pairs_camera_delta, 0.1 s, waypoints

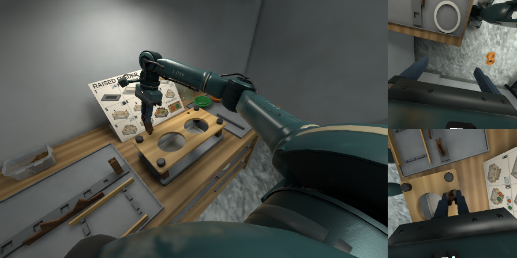R -189 -42 559, -24 86 45, -69 -48 54, 19. L -462 282 70, 0 74 67, 69 49 -53, 110. Base. Head -34 42. Camera 534, 0 -74 -67

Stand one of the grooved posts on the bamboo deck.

R: position x=+0 y=+7 z=+5 grip=-19 | L: position x=+0 y=+0 z=+0 | base forward=+0 left=+0 turn_left=+0.0 | head pan=+0.5 tilt=+0.0
